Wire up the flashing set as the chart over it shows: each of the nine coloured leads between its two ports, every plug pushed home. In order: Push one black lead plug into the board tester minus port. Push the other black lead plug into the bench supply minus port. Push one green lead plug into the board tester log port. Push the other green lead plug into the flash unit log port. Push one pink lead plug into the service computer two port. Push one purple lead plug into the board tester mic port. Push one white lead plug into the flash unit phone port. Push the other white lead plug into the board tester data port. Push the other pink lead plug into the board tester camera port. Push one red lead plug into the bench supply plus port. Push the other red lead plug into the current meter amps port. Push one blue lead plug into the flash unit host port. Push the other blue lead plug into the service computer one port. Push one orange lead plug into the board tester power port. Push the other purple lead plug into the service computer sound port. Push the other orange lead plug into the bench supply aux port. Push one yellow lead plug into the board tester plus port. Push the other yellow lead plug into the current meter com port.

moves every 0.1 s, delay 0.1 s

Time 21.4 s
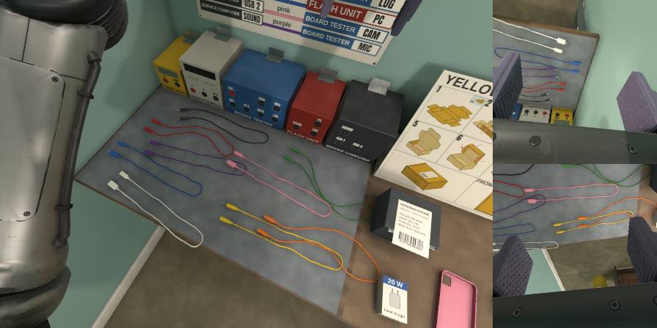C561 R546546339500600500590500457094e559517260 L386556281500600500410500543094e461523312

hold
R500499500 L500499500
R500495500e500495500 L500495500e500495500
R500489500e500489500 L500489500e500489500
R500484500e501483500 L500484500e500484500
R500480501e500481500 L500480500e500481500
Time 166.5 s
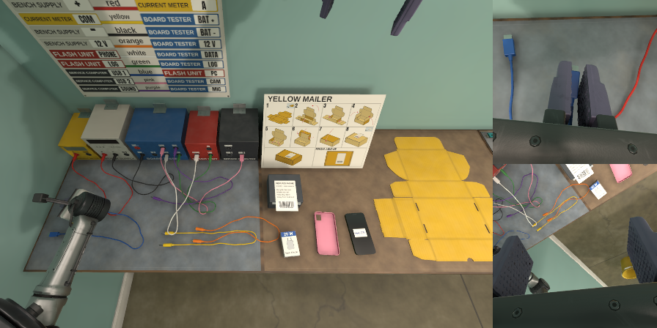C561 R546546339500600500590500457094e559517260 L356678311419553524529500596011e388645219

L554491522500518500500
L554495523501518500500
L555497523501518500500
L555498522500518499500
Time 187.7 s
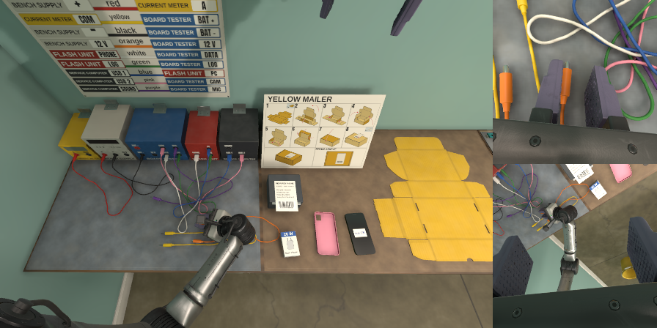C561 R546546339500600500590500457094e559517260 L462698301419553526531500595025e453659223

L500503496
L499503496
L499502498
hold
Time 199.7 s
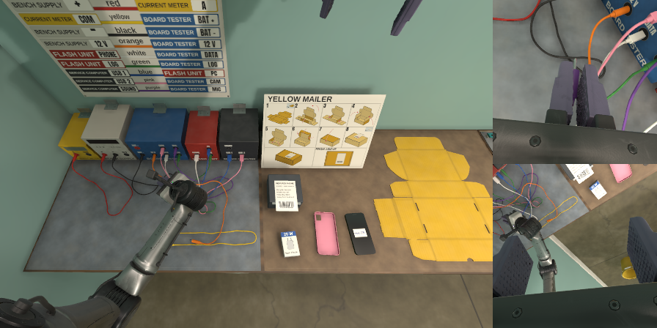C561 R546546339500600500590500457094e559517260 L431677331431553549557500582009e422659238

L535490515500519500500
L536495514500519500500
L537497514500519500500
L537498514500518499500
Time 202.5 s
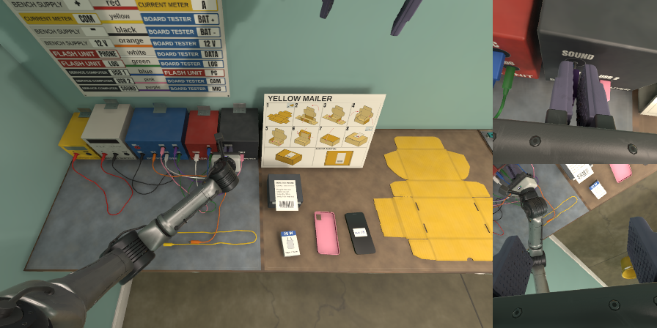C561 R546546339500600500590500457094e559517260 L486677363500554584600500500009e427653267

L500495515
L500495514
hold
L500496507
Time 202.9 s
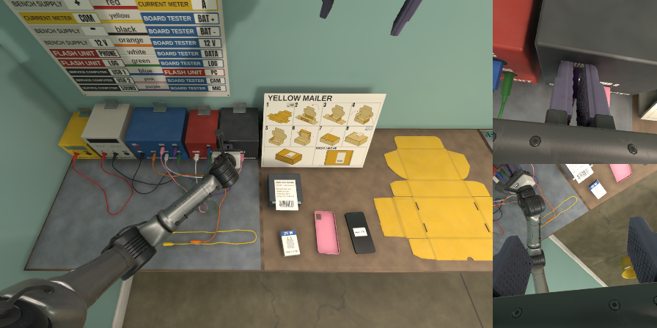C561 R546546339500600500590500457094e559517260 L486677365500555583600500500009e428652270

L500498504
L500499501
L500500498
L500500497
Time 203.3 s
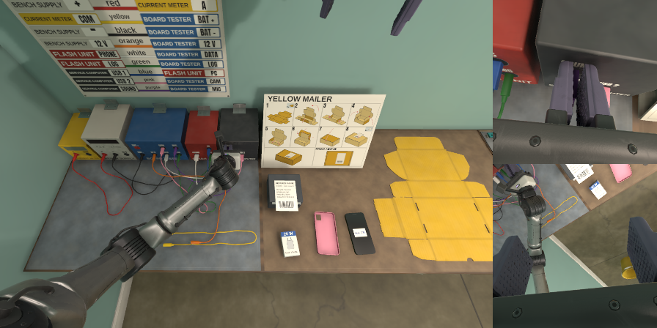C561 R546546339500600500590500457094e559517260 L486677365500554584600500500009e428653268

hold
hold
L500500497500500500513
hold
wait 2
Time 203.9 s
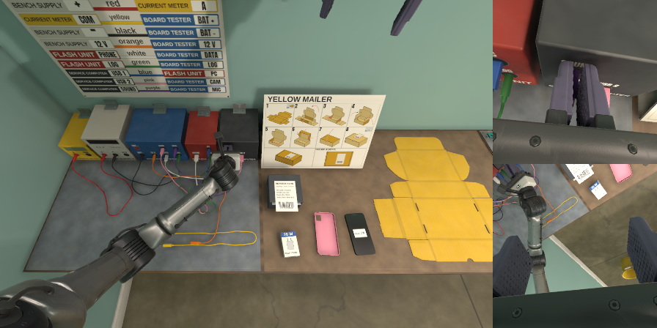C561 R546546339500600500590500457094e559517260 L486677364501553585600500500010e427653268

hold
hold
L500498499
L500493495
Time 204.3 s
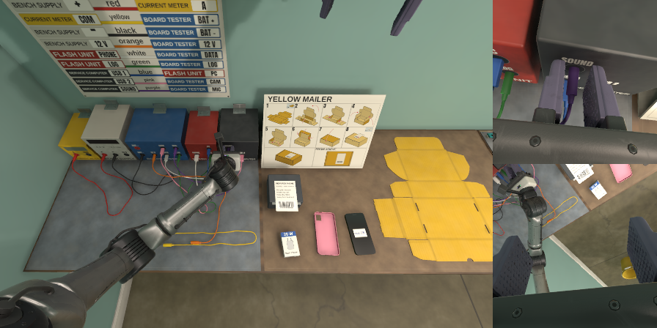C561 R546546339500600500590500457094e559517260 L486677364501553585600500500022e427653267

L500483489
L500472482
L499465478e494502491
L500463477
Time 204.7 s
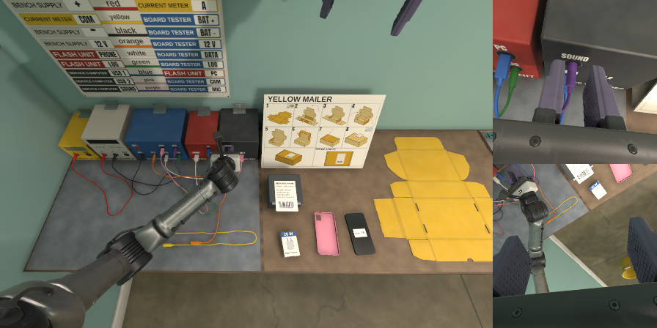C561 R546546339500600500590500457094e559517260 L486670359500553585600500500022e425653266

L500469480
L500477486
L500487492
hold
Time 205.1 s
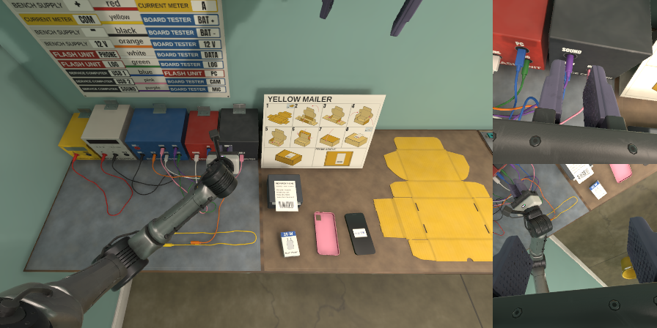C561 R546546339500600500590500457094e559517260 L486658351501553585600500499022e423654263

hold
hold
L497503494500496500518
L493507486500492500500
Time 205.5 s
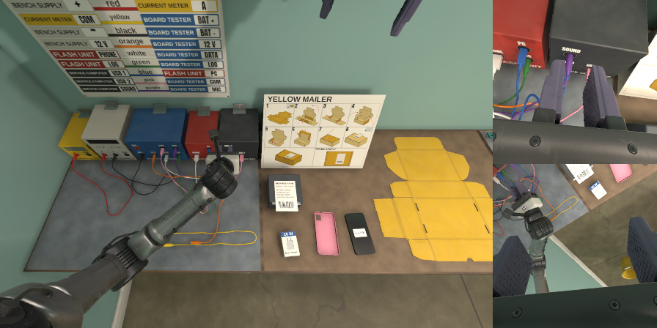C561 R546546339500600500590500457094e559517260 L486656350500553585600500500022e423654263

L489512475500487500500
L486514469500484500500
L485515466500482500500
L484513465500481500500
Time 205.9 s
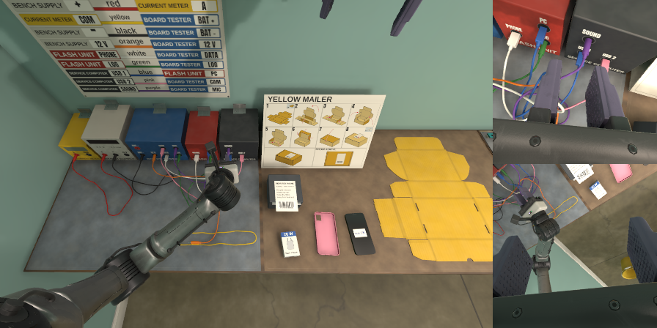C561 R546546339500600500590500457094e559517260 L482661341486553584599500516032e425657254

L484512465500481501500
L484511465500481501500
L485509465500481500500e514504468
L485508464500481500500e514503469
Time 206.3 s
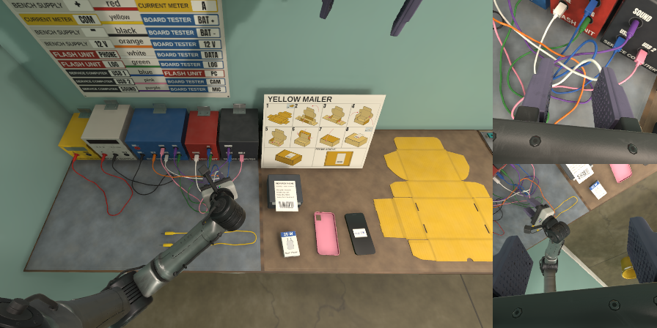C561 R546546339500600500590500457094e559517260 L475666326464553577591500542040e429660241

L485510464499481500500
L484511464500481500500
L484514465500481500500e518498463
L485517464500481500500e529495453
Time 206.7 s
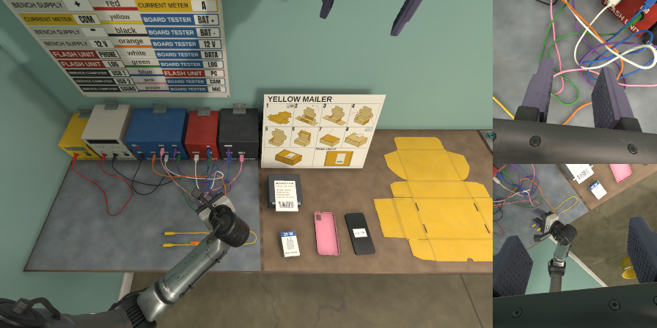C561 R546546339500600500590500457094e559517260 L468670311445553564576500565040e433660228

L486522463499481500500e529493455
L486525463499481501500e519493466
L486529465500482501500
L487532467500483500500
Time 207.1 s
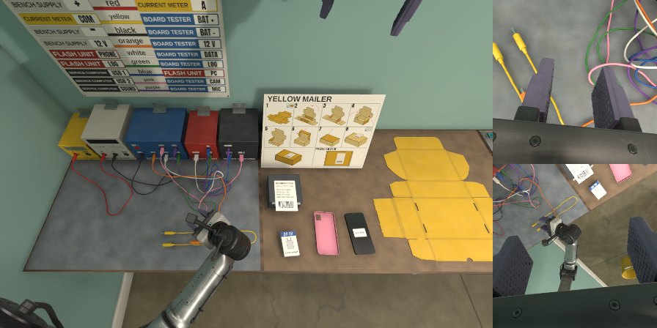C561 R546546339500600500590500457094e559517260 L461680294428553544552500585040e444657209

L490527474500487500500e500498491
L494518484500492500500e497500498
L497509494500496500500
hold
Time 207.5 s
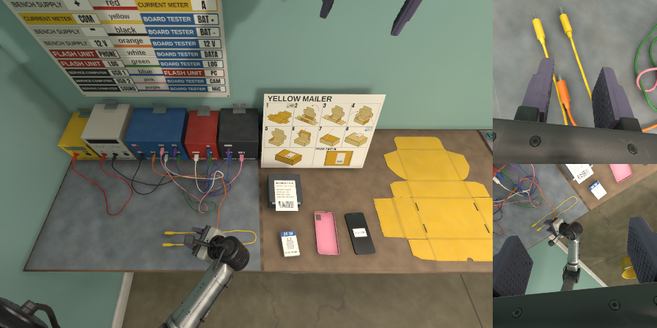C561 R546546339500600500590500457094e559517260 L458689285422553533538500592040e444656206

hold
hold
L500505501500500500488
L500511501
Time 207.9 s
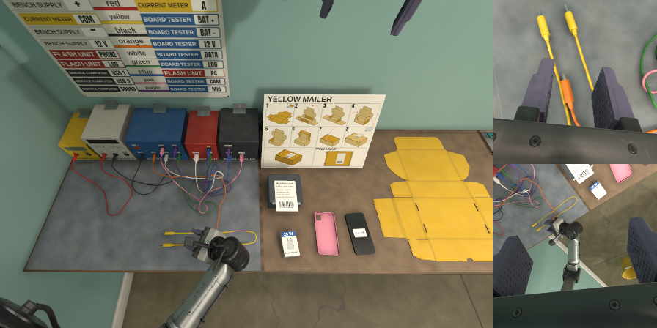C561 R546546339500600500590500457094e559517260 L458690284421553531537500593040e444656206

L500514501
L500515501
L500513501
L500510501
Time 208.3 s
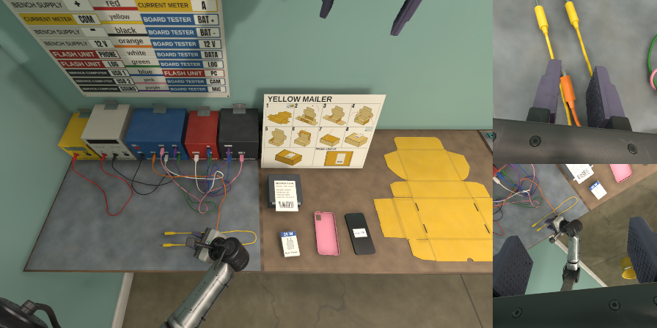C561 R546546339500600500590500457094e559517260 L458695285421553531537500593028e444657207

L500506503
L500502506
L501500508
L501500507
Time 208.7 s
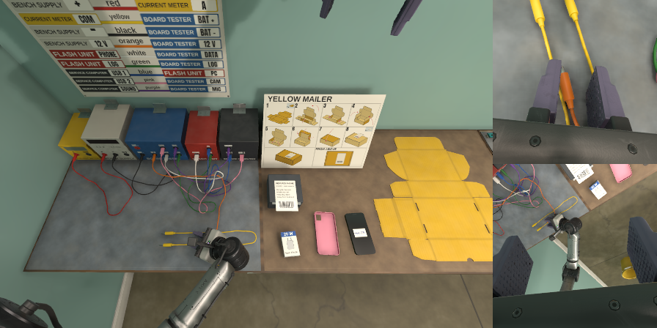C561 R546546339500600500590500457094e559517260 L458698286421553531537500593028e445657209

L500502503
L500503499
L500503497
L500503496
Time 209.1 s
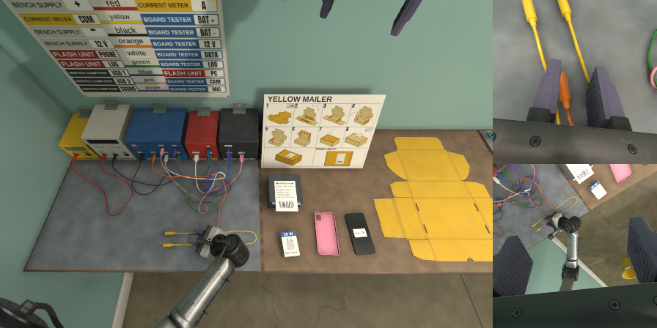C561 R546546339500600500590500457094e559517260 L458699287421553531537500593028e445657210

hold
L500502498499500500500
L500502498499500500473
hold
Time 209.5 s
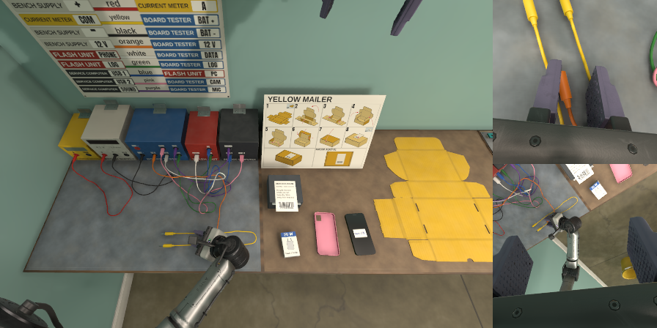C561 R546546339500600500590500457094e559517260 L458699287421553531537500593028e445657209

hold
hold
L501501500
hold
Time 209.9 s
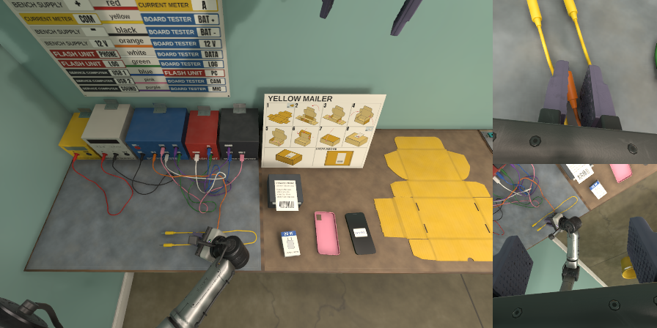C561 R546546339500600500590500457094e559517260 L457699286421553530537502593012e445657210

hold
hold
L501494502
L501487502
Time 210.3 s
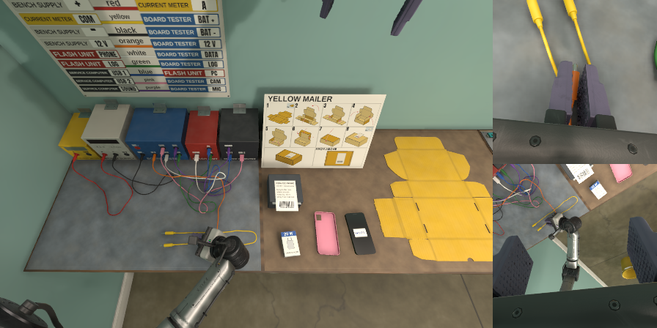C561 R546546339500600500590500457094e559517260 L458699286421553531537501593010e445657209

L501483501
L500483499
L500489499
hold
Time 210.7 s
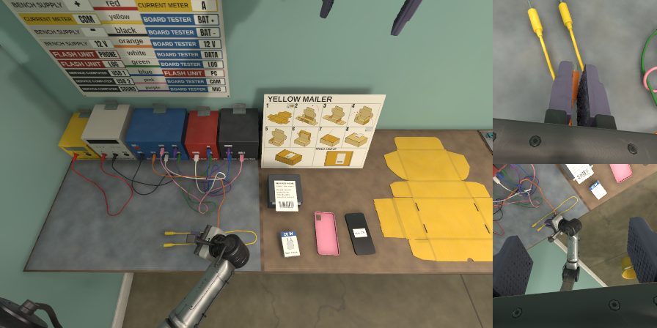C561 R546546339500600500590500457094e559517260 L458693287421553531537500593010e445657208

hold
hold
L499492501
L496482504500502500500
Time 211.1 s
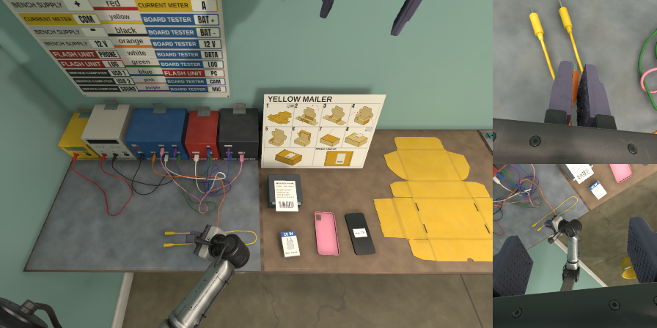C561 R546546339500600500590500457094e559517260 L458692287421553531537501593010e445657208

L487474512500507500500
L475470521500512500500
L466471529500515500500
L462476533500518500500
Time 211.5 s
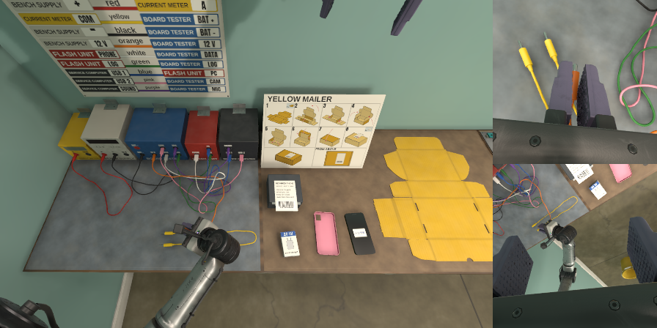C561 R546546339500600500590500457094e559517260 L451681293426554540548500588010e438657208

L460482535500519500500
L459486536500519500500
L458491537500518500500
L458496537500518500500
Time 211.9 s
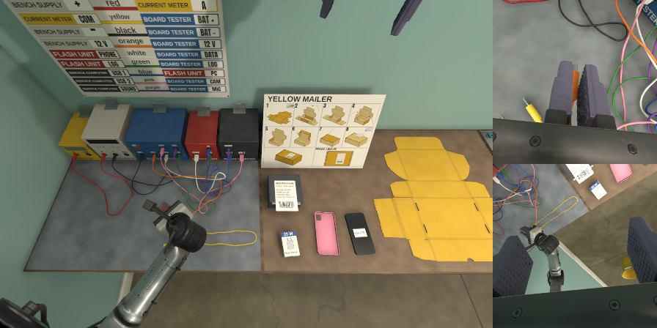C561 R546546339500600500590500457094e559517260 L434674308439554558570501572010e418656213

L458498536500518500500
L458498536500518500500
L458498536500517499500
L458499536500517499500
